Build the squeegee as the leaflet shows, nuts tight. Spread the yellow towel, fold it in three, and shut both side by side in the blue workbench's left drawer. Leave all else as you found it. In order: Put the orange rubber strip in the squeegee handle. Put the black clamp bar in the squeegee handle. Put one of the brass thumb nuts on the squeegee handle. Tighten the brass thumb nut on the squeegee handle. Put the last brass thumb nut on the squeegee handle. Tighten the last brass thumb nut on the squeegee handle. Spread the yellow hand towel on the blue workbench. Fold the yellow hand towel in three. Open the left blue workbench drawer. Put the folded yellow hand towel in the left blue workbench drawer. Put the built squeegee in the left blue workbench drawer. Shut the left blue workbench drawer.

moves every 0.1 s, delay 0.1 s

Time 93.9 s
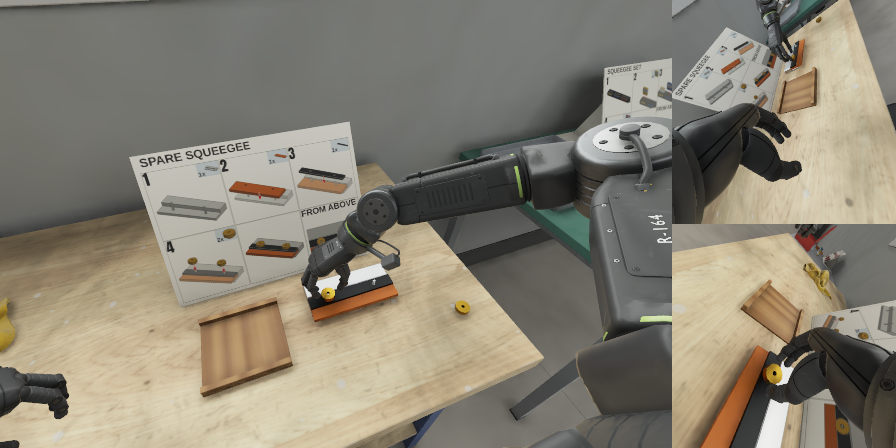C543 R494622330502600501405502470034t512516605i520562605m505563606r492533555l482533550e577547316 L409602268500600500443500418034t512484604i520438605m505438605r492466556l482467550e377559178 E480543

R499500498499432501500e452511516
R499503498499431501500e442504516
R500507498500431500500e435492513 Le500501501
R499510498500431500500e421474509
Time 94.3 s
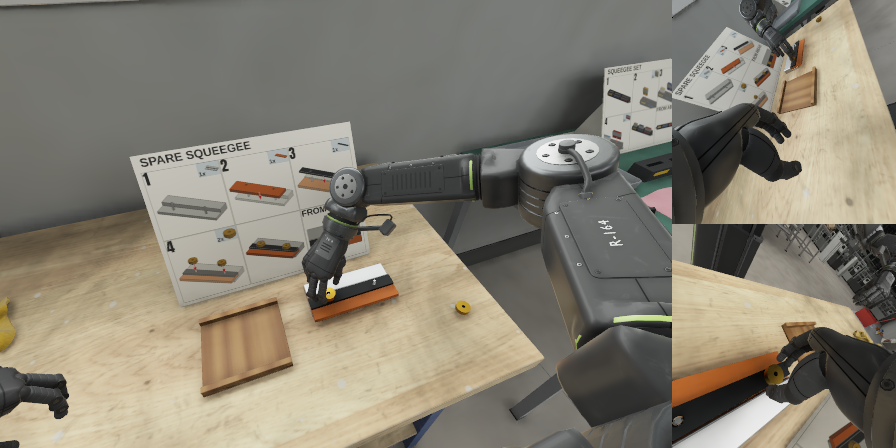C543 R494622330500600500451500413034t512516605i520562605m505563606r492533555l482533550e565553321 L409602268500600500443500418034t512484604i520438605m505438605r492466556l482467550e377559178 E480543

R500509499500438499500e420460501
R501505501501457499500e439465497
hold
hold
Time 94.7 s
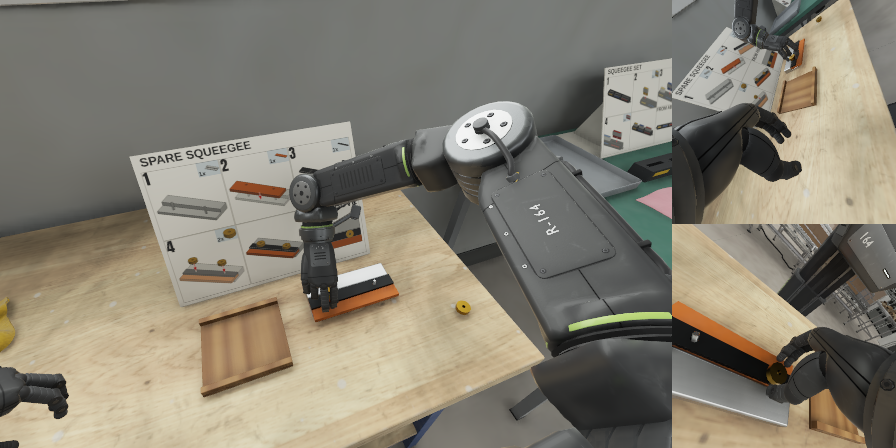C543 R493625329499600499513499401034t512516605i520562605m505563606r492533555l482533550e542544323 L409602268500600500443500418034t512484604i520438605m505438605r492466556l482467550e377560178 E480543

hold
hold
Rt500502500i500498500m500498500
R501499501t500506500i500495500m500494500
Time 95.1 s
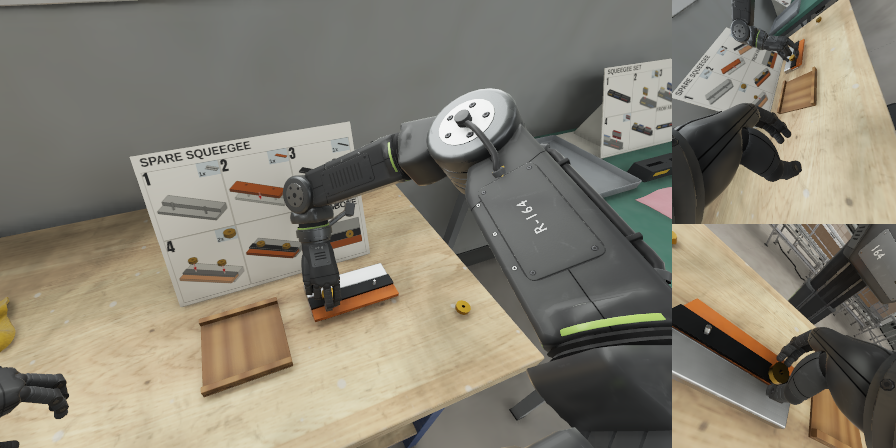C543 R493625330500600500525500403034t512516605i520562605m505563606r492533555l482533550e538541322 L409602268500600500443500418034t512484604i520438605m505438605r492466556l482467550e377560178 E480543

Ri500495500
Rt500505500i500494500m500494500
Rt500505500i500494500m500494500
R501500499500501500500t500505500i500499500m500499500
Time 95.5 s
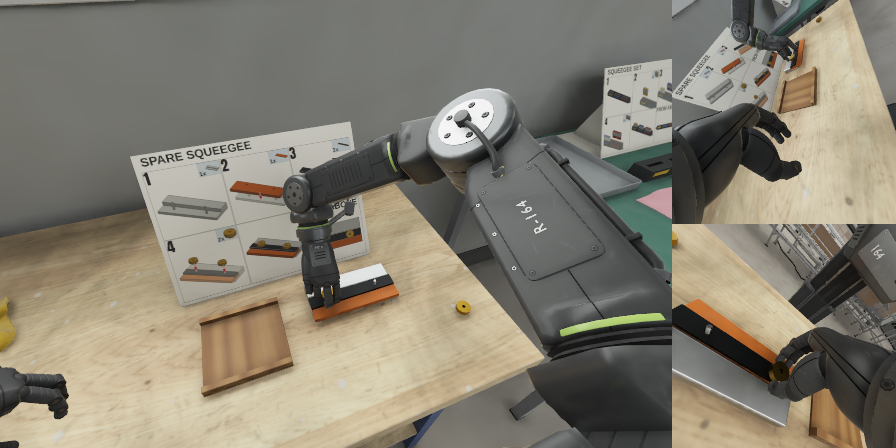C543 R494625330500600500525500403024t513522605i520558606m505558606r492533555l482533550e539541322 L409602268500600500443500418034t512484604i520438605m505438605r492466556l482467550e378560178 E480543

R501500499500506500500t500504499i499497499m500497499
R502500499500516500500t501511497i499494498m500494497r500501498l500500498e516507502
R502500498500535500500t502517494i498490497m500490496r500500497e536514503
R502500498500553500500t502518494l501500498e557522501
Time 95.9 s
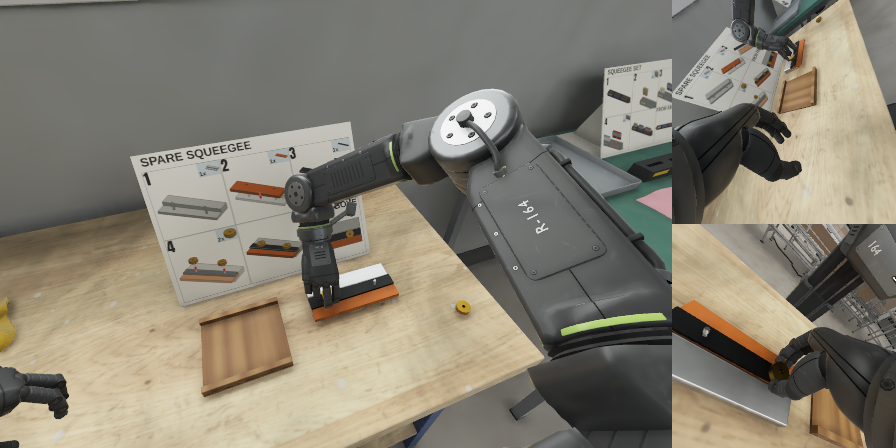C543 R494625330500600500519500402021t512523605i520557606m505557606r492534555l482533550e540542322 L410602268500600500443500418034t512484604i520438605m505438605r492466556l482467550e378560178 E480543

R502499499499566501500t502516495r500500498l501501498e571525496
R502499499499572501500t502514496i499493499m499492498r500500498e575526490
R502499500499574501500t502516495i499492498m499492497r500500498l500500498
R501499500500573502500t503518495m499491497r500500498l500500498
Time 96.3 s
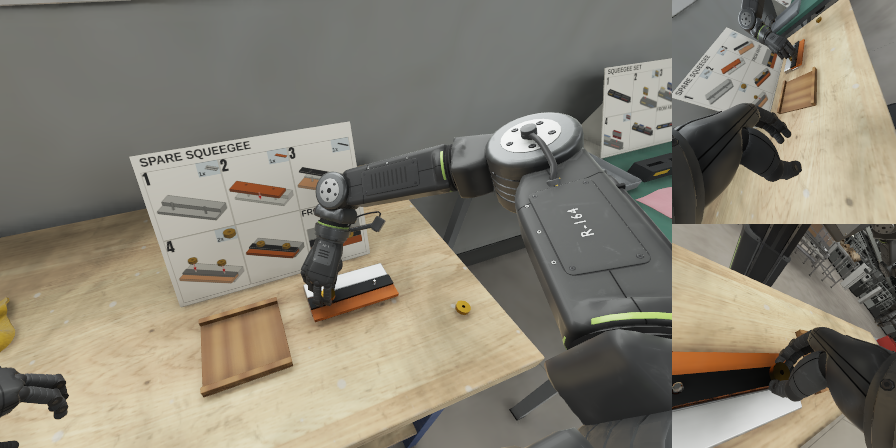C543 R494625330501600500455501411020t512523604i520555605m505556605r492534552l483534547e560549322 L409602268500600500443500418034t512484604i520438605m505438605r492466556l482467550e377560178 E480543

R500499500500566502500t503519494i499491497m500490496r500500498
R500499499500557502500r500500498l500500498e530486487
R500499499500545502500t502518494r500500498e518488491
R500499499500535502500e510488494
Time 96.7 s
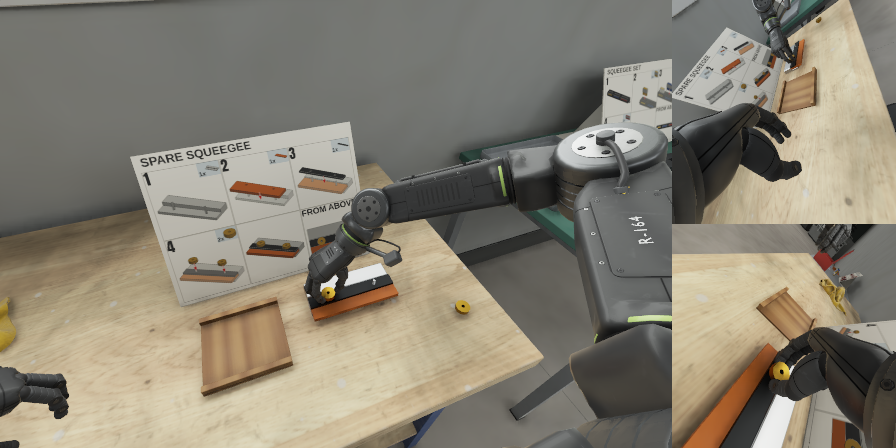C543 R494626330501600500406501467019t512524604i520555605m505556605r492534550l482534545e576547317 L409602268500600500443500418034t512484604i520438605m505438605r492466556l482467550e377560179 E480543

R500499499500527501500e506488496
R501499500500523501500e501491498
R501499500500521500500r500501499l500501499e503496498
R501499500500520501500t502513497i499494499m500493498e507505497
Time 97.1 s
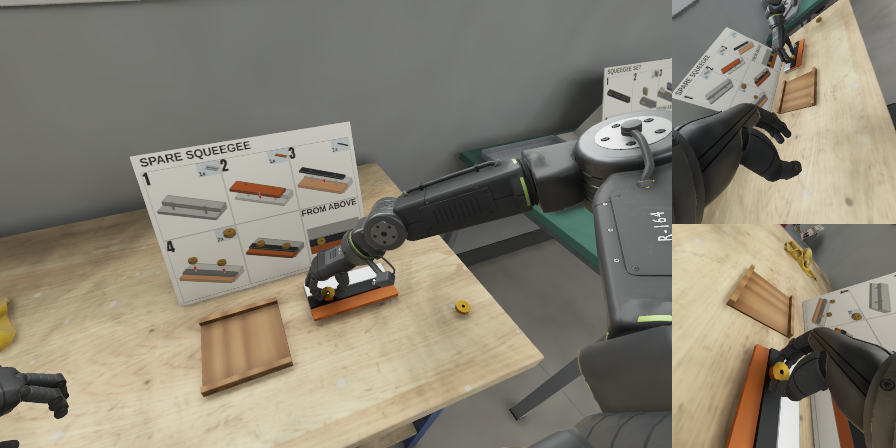C543 R494625330500600500400500502019t512523604i520555605m505556605r492534548l482534544e579543315 L409602268500600500443500418034t512484604i520438605m505438605r492466556l482467550e377560178 E480543

R501498500500522501500e511514496
R501498500501526501500t502513496r500501499l500501499
R501499500500534501500
R501499499501542501500t502514496i498493498m499491497
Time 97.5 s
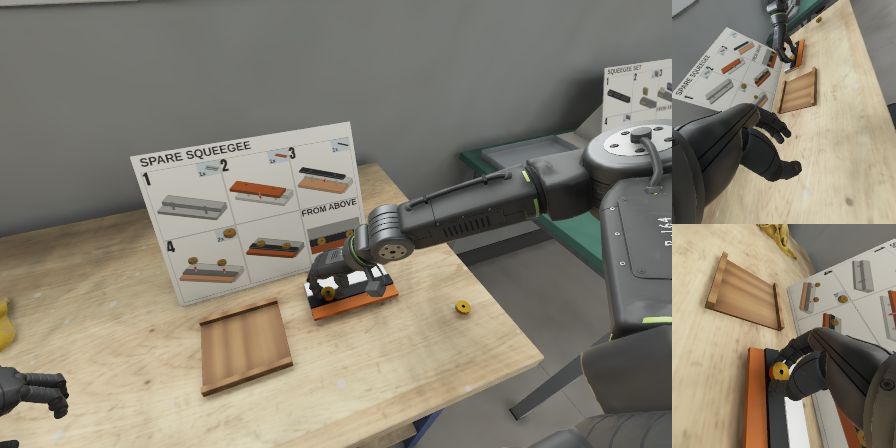C543 R494625330500600500403500526020t512523605i521556606m506557606r492535547l482535543e582547314 L409602268500600500443500418034t512484604i520438605m505438605r492466556l482467550e377560178 E480543

R501499499501553501500t503516495i498492497m499490496r499501500
R501499499501562501500t503517495i498491497e482526509
R502499500501568501500t503518494i499490497m500489496e464515517
R501499500501571501500m500490496e441492525
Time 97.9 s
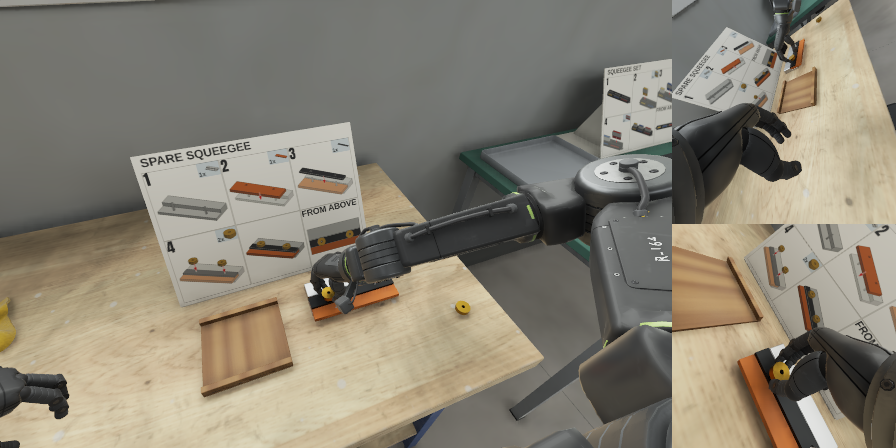C543 R494626330500600500431500572020t513524604i520556605m505556606r491536547l482535542e582556314 L409602268500600500443500418034t512484604i520438605m505438605r492466556l482467550e377560178 E480543

R500499499501570500500e414452526
R501498500502568499500e398428518
R502498501501569498500e396428505
R502499501501568498500e408447494
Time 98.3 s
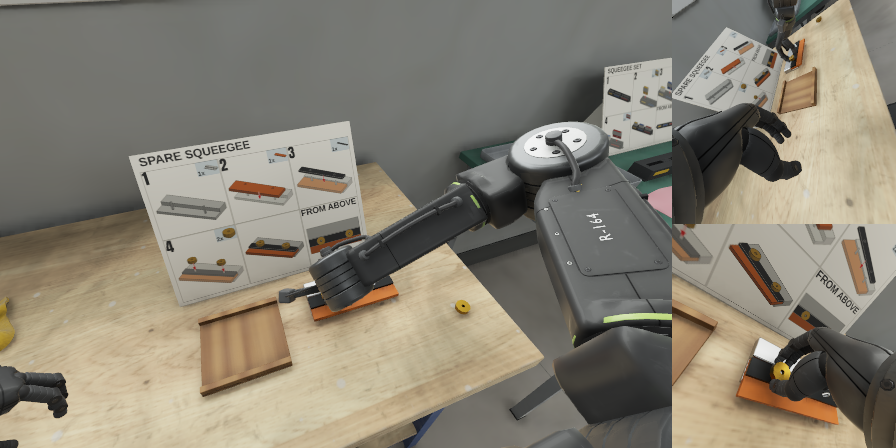C543 R493626329498600499501501600019t512524604i521555605m505557605r491536547l482535542e559546322 L409602268500600500443500418034t512484604i520438605m505438605r492466556l482467550e377560178 E480543

R502499500500551498500
R502499500500530498500e465486494
R502499499
Rt503516495i498493498m499491497
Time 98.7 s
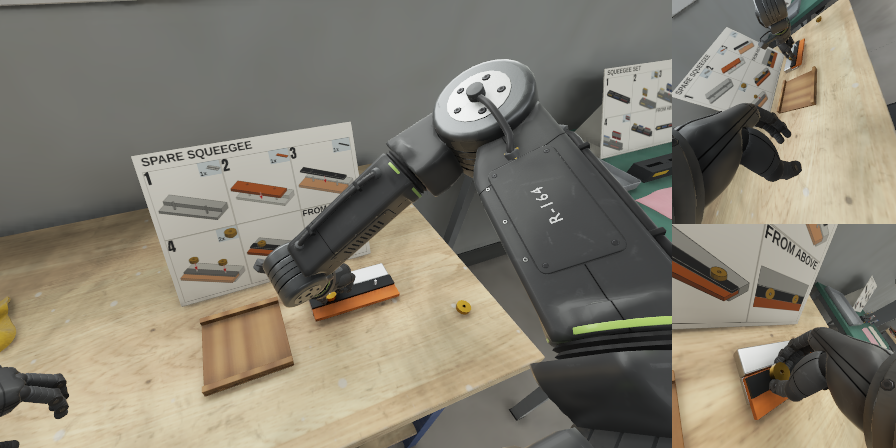C543 R494626330499600500558500581019t512523604i521554605m505556605r491536547l482535542e538534321 L410602268500600500443500418034t512484604i520438605m505438605r492466556l482467550e378560179 E480543

Rt503513497i498495499m499493498
Rt502514496
R502499499500499500500t501507498i500497499m500497499
R502499500500498500500t499500500i501499500m501500500e497496498
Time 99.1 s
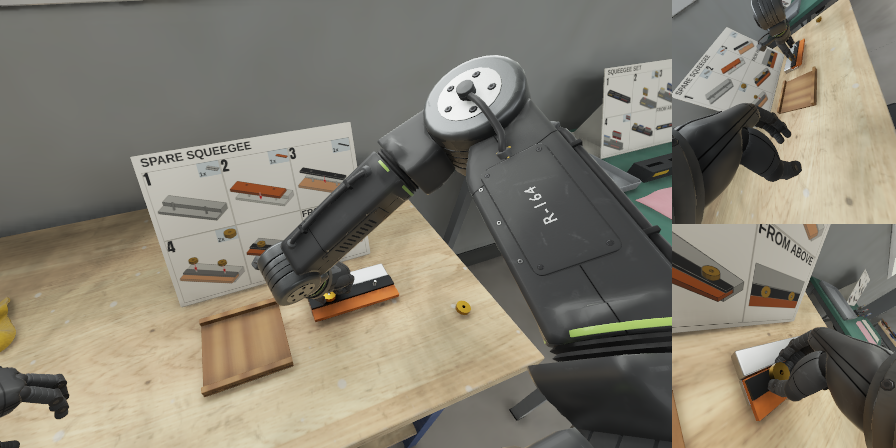C543 R494626330500600500561500579020t513523605i520555606m505556606r491536547l482535542e536533320 L410602268500600500443500418034t512484604i520438605m505438605r492466556l482467550e378560178 E480543

R502498500500493500500t499499500i501500500m501501500e496489496
R501496499500485500500t499499500i500501500m500502500e498484495
R501494499500472500500t500499500i500502500m500502500e510482496
R502491499500455500500t500498500i500503500m500503500e526483497
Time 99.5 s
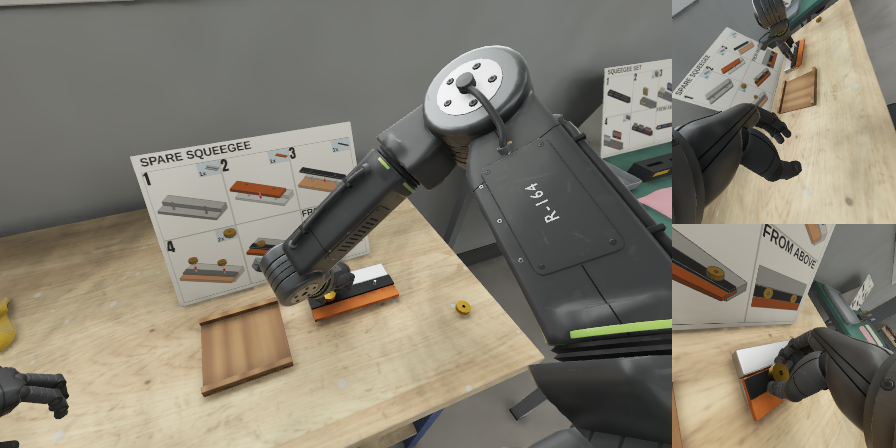C543 R494625330500600500555500583023t513520605i521556606m505557606r491536547l482535542e535530319 L410602268500600500443500418034t512484604i520438605m505438605r492466556l482467550e378560178 E480543

R502491499500442500500t500495500i500506500m500505500r500500502l500499503e548493500
R502492498500435500500i499505500r500499503e570510502
R501494498500433501500r500498506l501498505e588528501
R502496499500432501500t500499500l500500503e592538494
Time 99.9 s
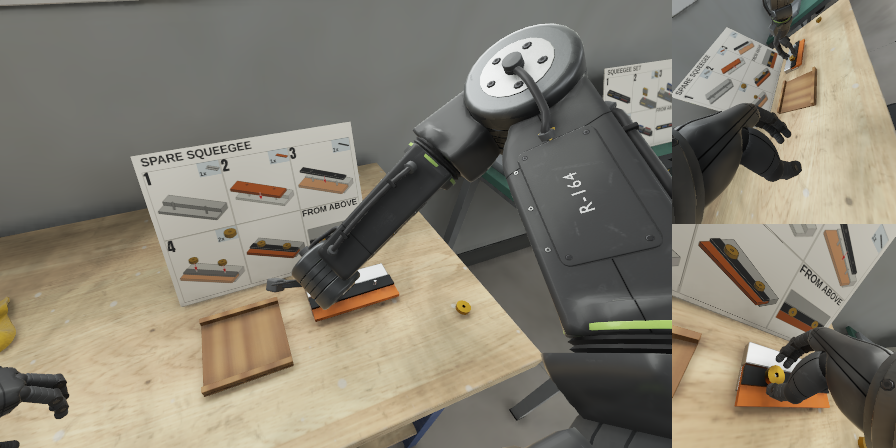C543 R494623330501600499501501600032t513517605i521561606m505562606r491535549l481534544e547527319 L410602268500600500443500418034t512484604i520438605m505438605r492466556l482467550e378560178 E480543

R503498500501432501500r500500503e585539487
R503499501501431501500r500500502l500500501e566531484
R502498501501439502500l500500501e544518486
R501498501501451503500r500500502
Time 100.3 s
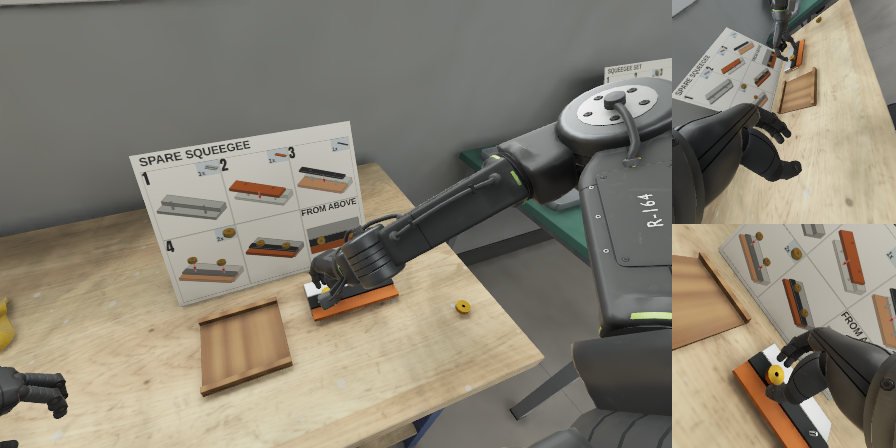C543 R494622329502600499431503573034t513516605i520563606m505563606r491534553l481534548e573538317 L409602268500600500443500418034t512484604i520438605m505438605r492466556l482467550e377560178 E480543

R500498501500463503500l500500501e500487497
R500498501500470502500
R500498501500474501500e478473502
R500499502501473501500e492494502
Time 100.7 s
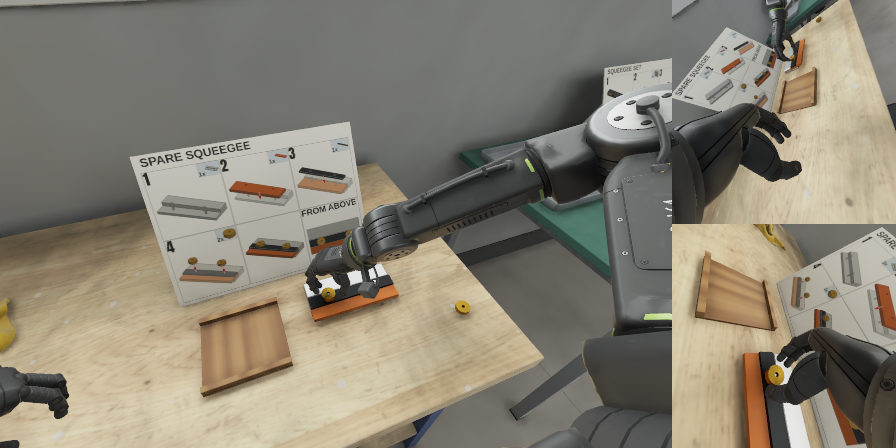C543 R494622329501600499405501531034t513516605i520563606m505563606r491534555l481534549e577536315 L409602268500600500443500418034t512484604i520438605m505438605r492466556l482467550e377560178 E480543

R500499502501468501500e513530501
R501499501500462501500
R502499499499455501500
R502498498499446501500
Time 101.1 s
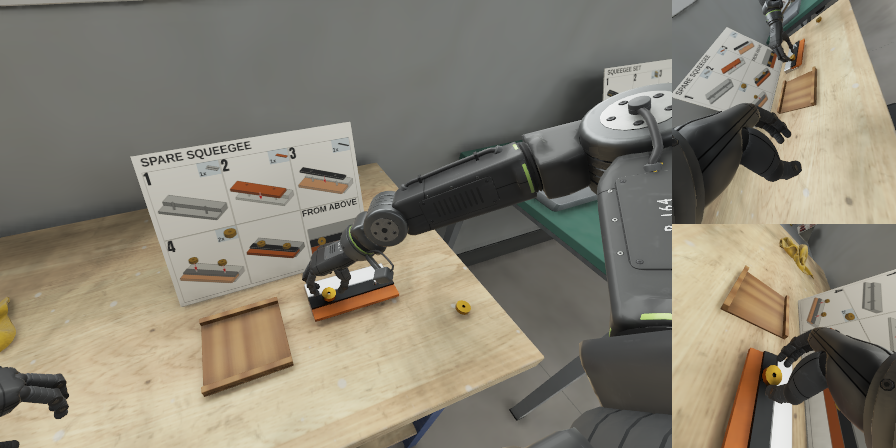C543 R494622330502600501400502497034t513516605i520563606m505563606r491534555l481534549e578540315 L409602268500600500443500418034t512484604i520438605m505438605r492466556l482467550e377560178 E480543

R501498498499439501500e478532512
R500498498499434501500
R499500498499432501500e451512518
R499504498499431501500e442504517
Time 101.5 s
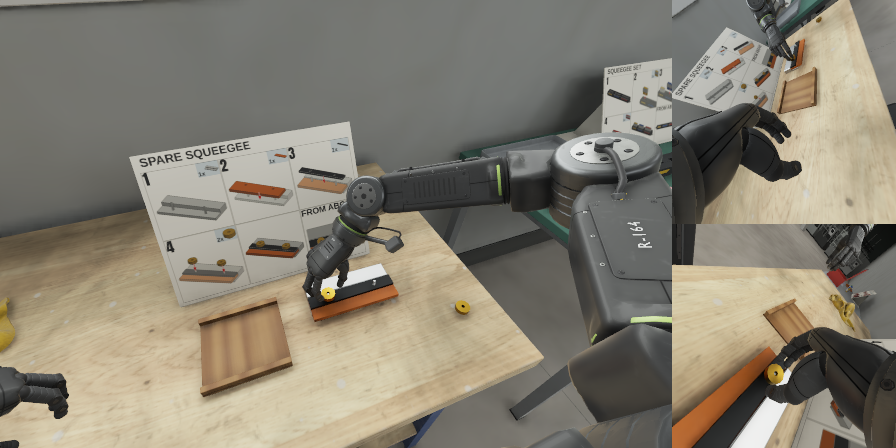C543 R494622330501600501422501438034t513516605i520563606m505563606r491534555l481534549e573552318 L409602268500600500443500418034t512484604i520438605m505438605r492466556l482467550e377560178 E480543

R499507499500431500500e434491514 Le499498501
R499510498500431500500e422473509
R500509499500438499500e419462502
R501505501501457499500e439467498
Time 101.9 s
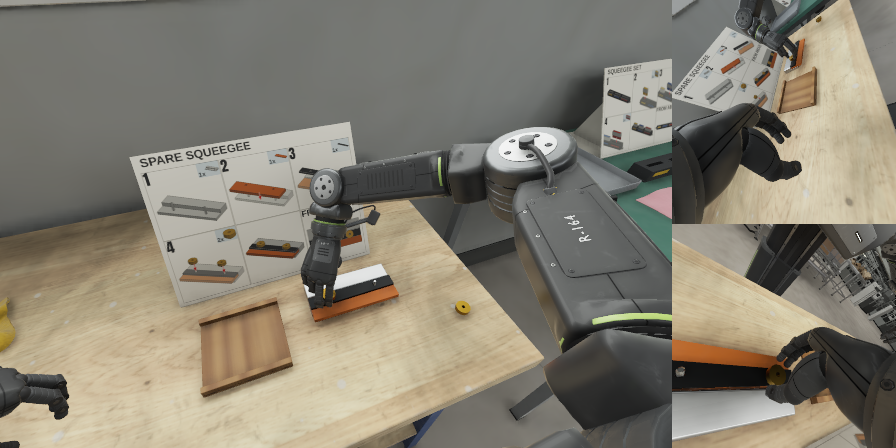C543 R493624329499600500488499401034t513516605i520563606m505563606r491534555l481534549e554550323 L409602268500600500443500418034t512484604i520438605m505438605r492466556l482467550e377560178 E480543

hold
R504499502
hold
hold
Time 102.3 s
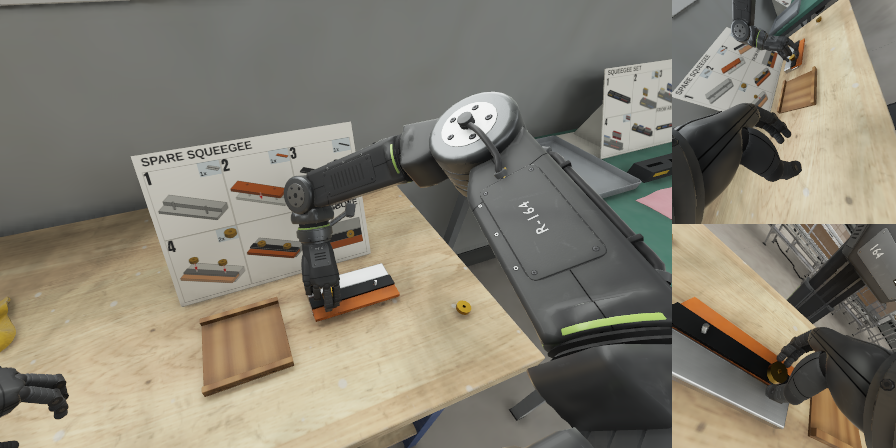C543 R494626330499600499524499403034t513516605i520563606m505563606r491534555l481534549e540542322 L410602268500600500443500418034t512484604i520438605m505438605r492466556l482467550e378560178 E480543

R501500500t500502500i500498500m500498500l501499501
R500500501t500506500i500494500m500494500
hold
Rt500505500i500494500m500494500
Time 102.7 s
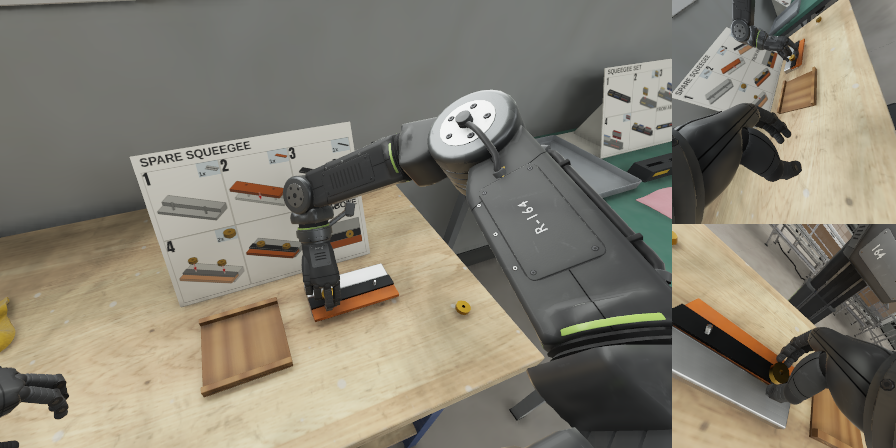C543 R494626330500600500525500403030t513517605i520561606m505561606r491534555l482533550e539542322 L409602268500600500443500418034t512484604i520438605m505438605r492466556l482467550e377560178 E480543

Rt500505500i500498500m500494500
R501499499500501500500t500505499m500499499
R501499499500506500500t500504499i499496499m500497499
R502499499500516500500t501510497i499492498m500494497r500500498l500500499e515506502
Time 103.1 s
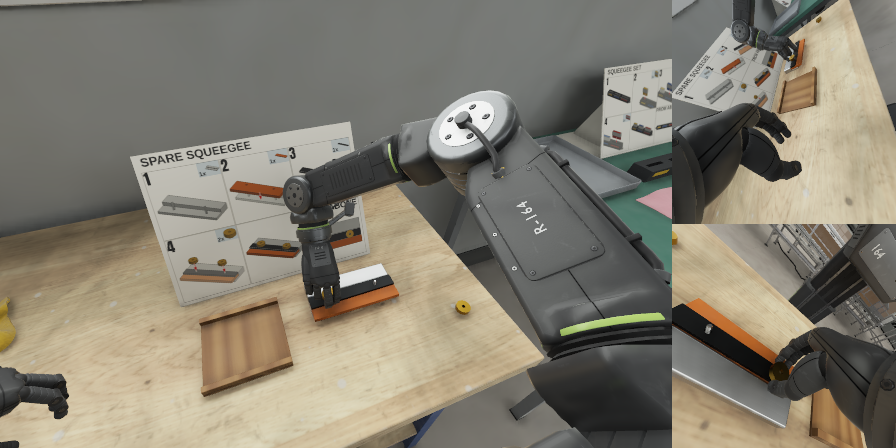C543 R494626330500600500525500403022t513522605i520557606m505557606r491534555l482533550e539542322 L409602268500600500443500418034t512484604i520438605m505438605r492466556l482467550e377560178 E480543

R502499498500534500500t501516495i499489497m500490496l501500498e536512502
R502499499500553500500t502518494i499489497m500490496r500500497e554519501
R502499499499566501500t502519494l501500498e570525496
R502499499499572501500t502517495i498492498r500500498l500500498e575526490
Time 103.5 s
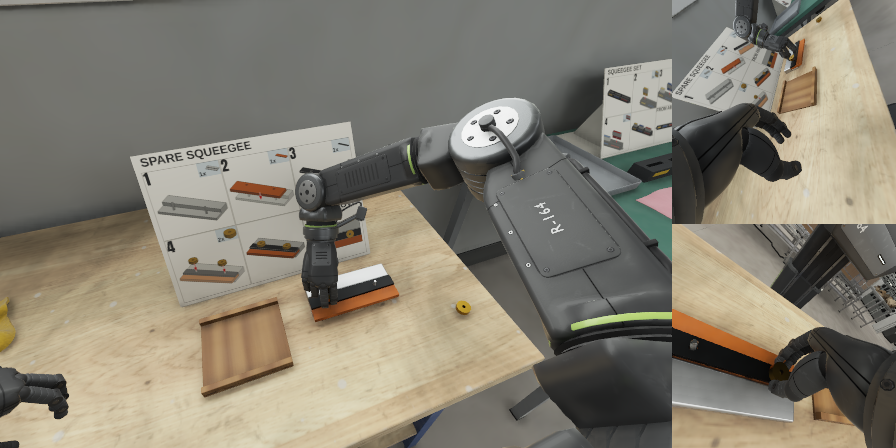C543 R494626330501600501494501400020t512523604i521555605m506556605r491534554l482533548e548545323 L410602268500600500443500418034t512484604i520438605m505438605r492466556l482467550e378560178 E480543

R502499500499574501500t502518494i498491497r500500498l500500498
R501498500500573502500t503518494r500500498l500500498
R501498500500567502500m499490496r500500498
R500498499500558502500r500500498l500501498e532485486
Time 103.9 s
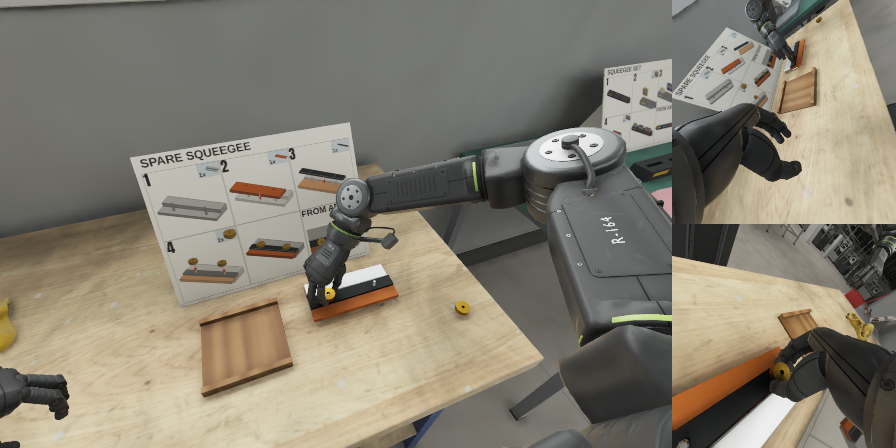C543 R494626330501600500423501436019t512523604i520555605m506556605r491534551l482533546e570550319 L409603268500600500443500418034t512484604i520438605m505438605r492466556l482467550e377560178 E480543

R500498499500546502500e520486490
R500498498500535502500t504517494r500501498l500501498e510489494
R500498499500527502500e506489496
R501499499500522501500e502492498
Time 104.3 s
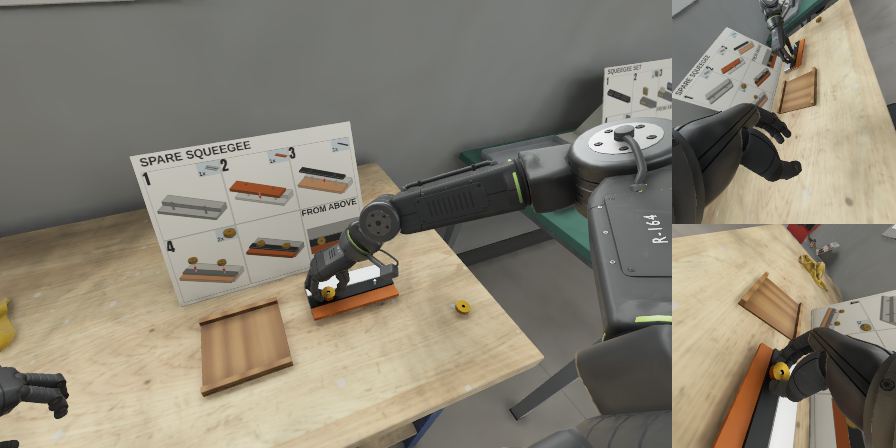C543 R494626330501600501401501489019t512523604i520555605m505556605r492534549l482534544e578545316 L409602268500600500443500418034t512484604i520438605m505438605r492466556l482467550e377559178 E480543

R501498499500520501500t503512497i499493498m500493498r500501499l500501499e502496498
R501498499500520500500t502512497e507505497
R501498500500522500500r500501499
R501498500500526501500r500501499
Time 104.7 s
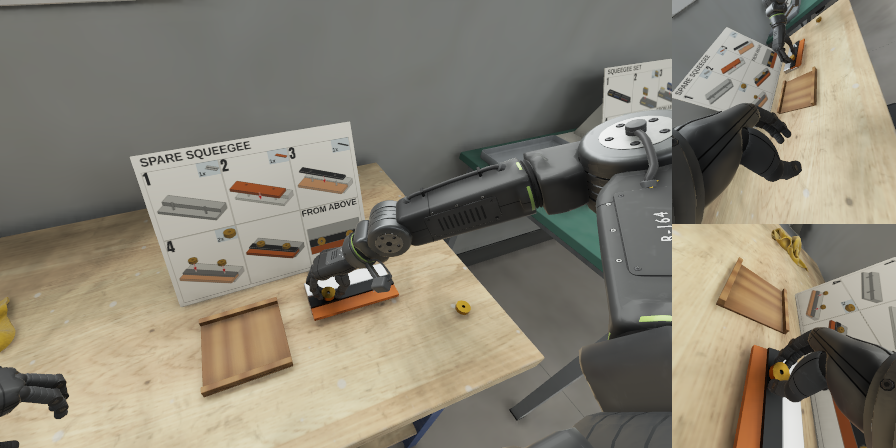C543 R494626330500600500401500513020t513523604i521555605m506556606r492535548l482535543e580544315 L409602268500600500443500418034t512484604i520438605m505438605r492466556l482467550e377559178 E480543

R501498499500534501500t502515496i498492498m499492497
R501498499501543501500t502514496
R501498499501554501500t503515496m499491497
R501498499501562501500t503517495i498490497m500490496e481526509
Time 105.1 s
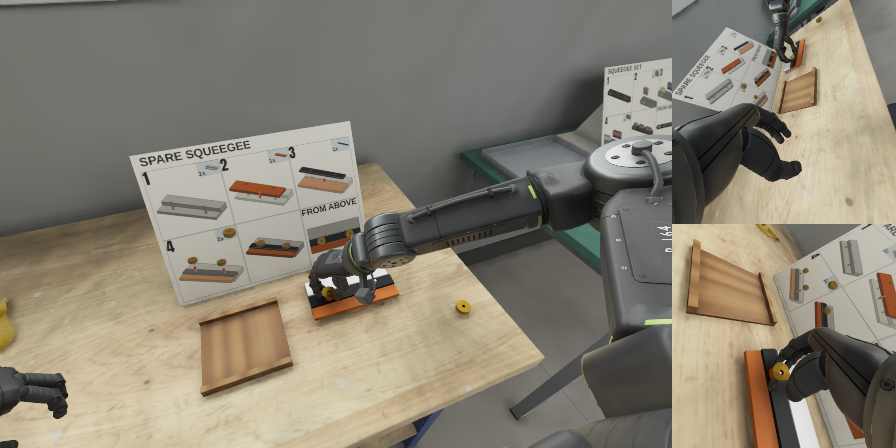C543 R494625330500600500411501546020t513523604i520555605m505556606r492536547l482535542e583551314 L409602268500600500443500418034t512484604i520438605m505438605r492466556l482467550e377560178 E480543

R501498500501568501500e465519516
R500499499501570501500e444495524
R500499499502569501500i499490497e416452526
R500498500502568499500e397427518
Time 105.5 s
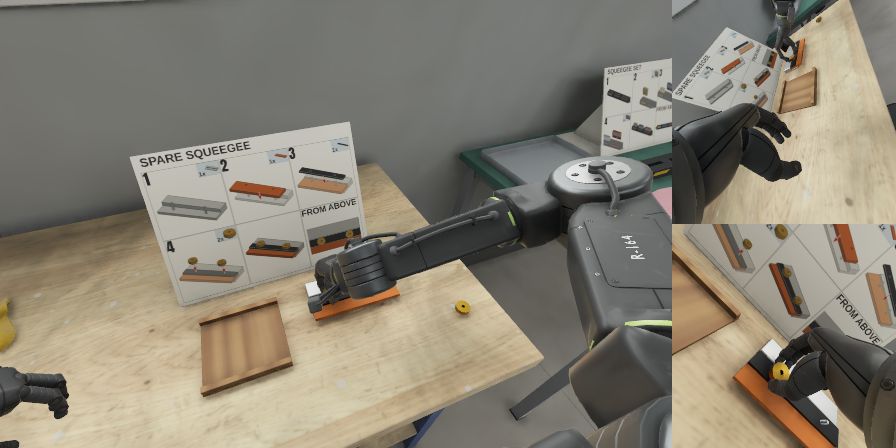C543 R494626330499600499464501593019t514523604i520555605m505556605r492536547l482535542e574557318 L409602268500600500443500418034t512484604i520438605m505438605r492466556l482467550e377559178 E480543

R502498501502570498500e394426505
R502498501501569497500e407447494
R502498500500551498500e439470492
R501499500500529499500t502518494i498492498
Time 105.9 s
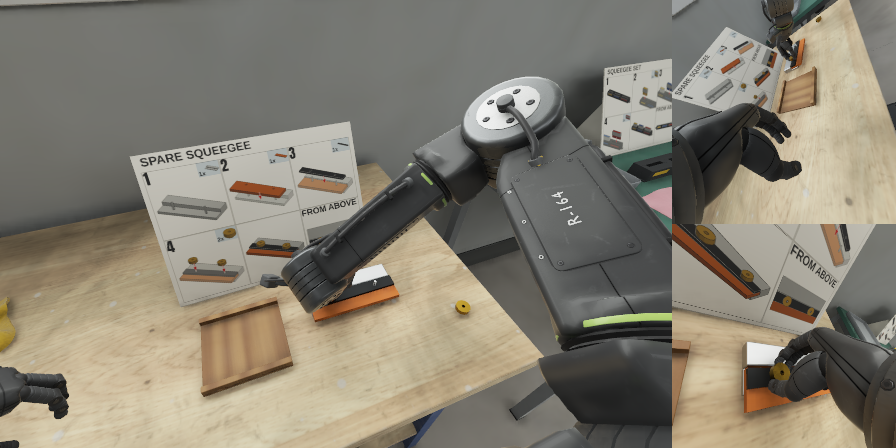C543 R493626330498600500529501596019t513523604i520554605m505555605r492536547l482535542e544537322 L409602268500600500443500418034t512484604i520438605m505438605r492466556l482467550e377560178 E480543

R502499500500512499500
hold
Rt502513496i499494498m500494498
hold
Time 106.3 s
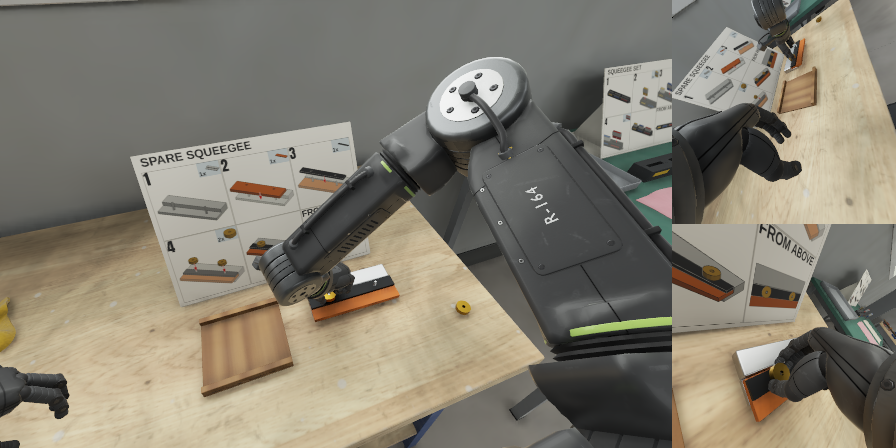C543 R494626330500600500561500580019t513523604i520554605m505555605r492536547l482535542e536533320 L410602268500600500443500418034t512484604i520438605m505438605r492466556l482467550e377559178 E480543

hold
R501499499500499500500t501507499i500497500m500497499e496495498
R501499499500497500500t500501500i500500501m500499500e495491497
R501497499500489500500t500499500i500501500m500501500e496485495
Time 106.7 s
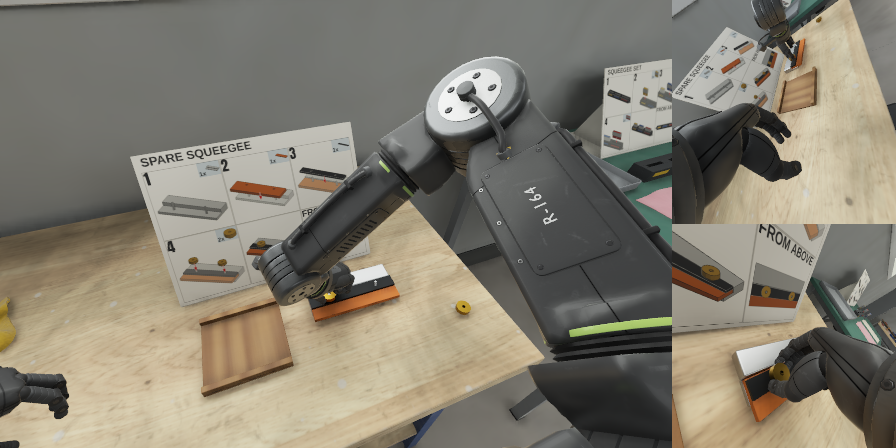C543 R494626330500600500561500580020t513522604i520554605m506556605r492536547l482535542e536533320 L410602268500600500443500418034t512484604i520438605m505438605r492466556l482467550e377560178 E480543

R502495499500479500500t500499500i499501500m500501500
R502492499500464500500t500498499i499502499m500502499
R502490499500450500500t500498500i500503500m500503500e535486498
R502491499499441500500t499495500i500507500m500505500r500499503l500499503e558501502
